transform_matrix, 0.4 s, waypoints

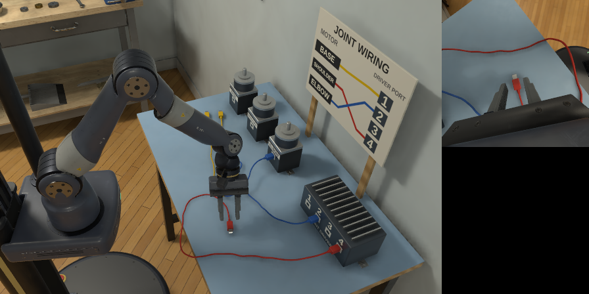R 512 -47 54, 0 -46 -89, -100 0 0, 36. Base. Camera 410 -776 1040, 7 72 -69, 100 -10 1
matrix: -0.005 -1.000 0.000 0.512 -0.890 0.005 -0.457 -0.047 0.457 -0.002 -0.890 0.054; gripper: 0.036
base: 0.000 0.000 0.000

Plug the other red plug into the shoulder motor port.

matrix: -0.018 -1.000 -0.009 0.514 -0.889 0.020 -0.457 -0.044 0.458 0.000 -0.889 0.018; gripper: 0.033
